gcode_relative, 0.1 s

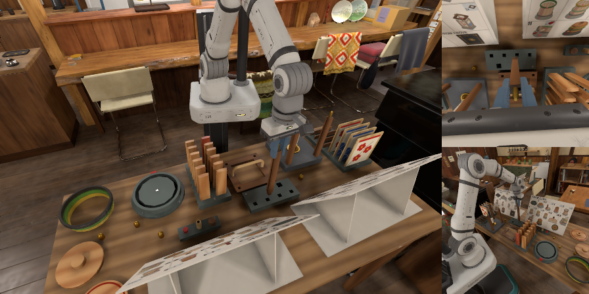R 590 157 250, 1 0 -100, 33 -94 0, 17. Base. Camera 1044 -35 693, -74 4 -67, 7 100 -2

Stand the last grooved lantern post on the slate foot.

G91 G1 X-23.0 Y11.1 Z2.1 A0.0 B-0.1 C5.5 S0.0
